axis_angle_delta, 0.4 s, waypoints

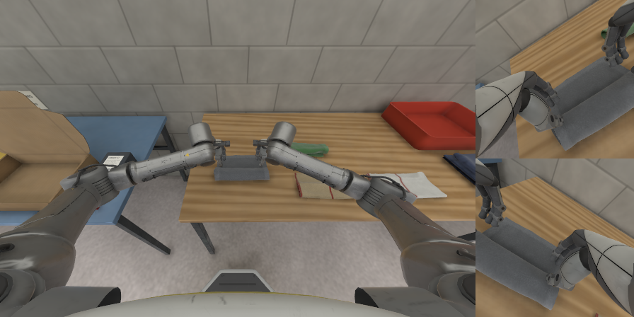R 620 -104 73, -17 13 -98, 98 5 -17, 26, tips 15 30 134, 24 72 135, 6 71 135, -12 72 131. L 619 77 73, -17 -13 -98, -98 7 16, 26, tips 15 -30 134, 25 -72 135, 6 -72 135, -12 -72 131. Base. Head 0 49. Camera 134 0 643, 66 0 -75, 0 -100 0

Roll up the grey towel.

right position: -1.4 0.0 0.1; rotation: 0.01 -1.00 -0.10 7.6; gripper: 2.6; thumb: 0.0 0.0 0.0; index: 0.0 0.1 0.0; middle: 0.0 0.1 0.0
left position: -1.5 0.0 0.0; rotation: -0.01 -0.99 0.16 7.5; gripper: 2.6; thumb: 0.0 0.0 0.0; index: 0.0 0.0 0.0; middle: 0.0 0.0 0.0; ring: 0.0 0.0 0.0
